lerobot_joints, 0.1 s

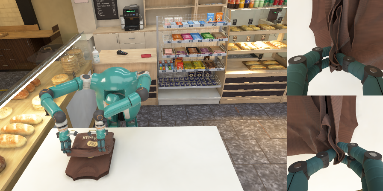R joints 88 65 -75 90 88 -75 41, 562 -250 988, 24 5 -97, 97 5 24, 0, tips 0 -6 142, 12 10 145, -12 10 145. L joints 105 26 -88 73 -89 73 -107, 548 -34 979, 24 -2 -97, -97 -7 -24, 3, tips 0 9 143, 12 -10 145, -12 -12 146. Torso joints 486. Base. Camera 1391 289 1910, -84 -4 -54, -1 100 -5
{"right_j1.pos": 87.7, "right_j2.pos": 64.7, "right_j3.pos": -74.5, "right_j4.pos": 89.7, "right_j5.pos": 88.4, "right_j6.pos": -74.8, "right_j7.pos": 41.4, "right_grip.pos": 0, "right_thumb_x.pos": 0.0, "right_thumb_y.pos": -6.3, "right_thumb_z.pos": 141.6, "right_index_x.pos": 11.5, "right_index_y.pos": 10.1, "right_index_z.pos": 145.2, "right_middle_x.pos": -11.5, "right_middle_y.pos": 9.6, "right_middle_z.pos": 144.7, "left_j1.pos": 105.4, "left_j2.pos": 26.0, "left_j3.pos": -88.1, "left_j4.pos": 72.5, "left_j5.pos": -88.9, "left_j6.pos": 73.3, "left_j7.pos": -107.3, "left_grip.pos": 2, "left_thumb_x.pos": 0.0, "left_thumb_y.pos": 8.8, "left_thumb_z.pos": 142.9, "left_index_x.pos": 11.5, "left_index_y.pos": -10.1, "left_index_z.pos": 145.3, "left_middle_x.pos": -11.5, "left_middle_y.pos": -11.8, "left_middle_z.pos": 145.5, "t1.pos": 485.5, "forward.pos": 0.0, "left.pos": 0.0, "turn_left.pos": 0.0}

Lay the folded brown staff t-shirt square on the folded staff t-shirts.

{"right_j1.pos": 86.9, "right_j2.pos": 62.0, "right_j3.pos": -74.8, "right_j4.pos": 85.6, "right_j5.pos": 87.4, "right_j6.pos": -73.6, "right_j7.pos": 39.2, "right_grip.pos": 0, "right_thumb_x.pos": 0.0, "right_thumb_y.pos": 11.7, "right_thumb_z.pos": 131.6, "right_index_x.pos": 11.5, "right_index_y.pos": -7.2, "right_index_z.pos": 136.8, "right_middle_x.pos": -11.5, "right_middle_y.pos": -6.8, "right_middle_z.pos": 136.9, "left_j1.pos": 104.1, "left_j2.pos": 24.3, "left_j3.pos": -88.4, "left_j4.pos": 68.0, "left_j5.pos": -89.2, "left_j6.pos": 72.5, "left_j7.pos": -110.0, "left_grip.pos": 0, "left_thumb_x.pos": 0.0, "left_thumb_y.pos": -11.8, "left_thumb_z.pos": 131.2, "left_index_x.pos": 11.5, "left_index_y.pos": 8.1, "left_index_z.pos": 136.4, "left_middle_x.pos": -11.5, "left_middle_y.pos": 6.4, "left_middle_z.pos": 137.3, "t1.pos": 485.6, "forward.pos": -0.2, "left.pos": 0.3, "turn_left.pos": 0.0}
